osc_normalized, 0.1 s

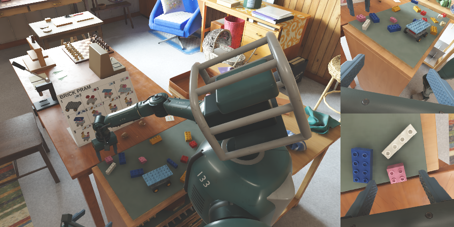R 554 -407 58, 0 0 -100, 77 63 1, 74. L 485 -21 149, -30 -84 -45, -94 34 0, 110. Base. Camera 169 450 1055, 6 -77 -64, -100 -7 -1

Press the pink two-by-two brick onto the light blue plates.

[0.000, 0.000, 0.000, 0.000, 0.000, 0.000, -0.34, 0.000, 0.000, 0.000, 0.000, 0.000, 0.000, -1.00, 0.000, 0.000, 0.000]
